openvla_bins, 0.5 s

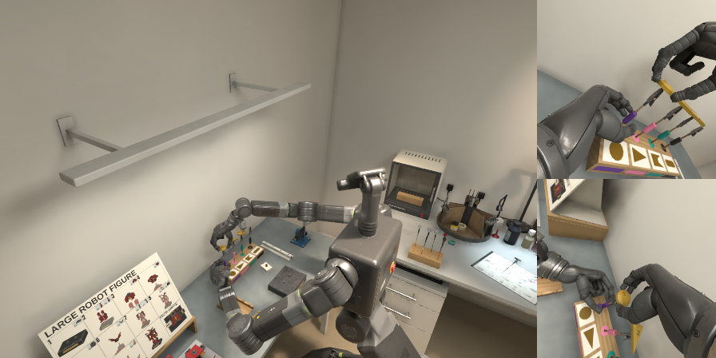R -211 314 1526, -1 87 49, -98 10 -18, 29, tips 15 25 124, 24 68 125, 7 68 125, -10 40 64, -21 39 57. L -209 404 1572, 30 -32 90, 95 18 -26, 22, tips 15 -28 125, 23 -66 126, 6 -66 126, -10 -40 66, -22 -39 60. Base. Camera 1961, 0 -87 -48

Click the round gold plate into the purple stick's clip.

132 125 127 128 128 128 37 129 128 128 127 127 128 128 128 128 128 129 125 128 128 127 128 128 128 128 128 128 59 128 128 128 128 128 128 128 128 128 128 128 128 128 128 128 128 128 128
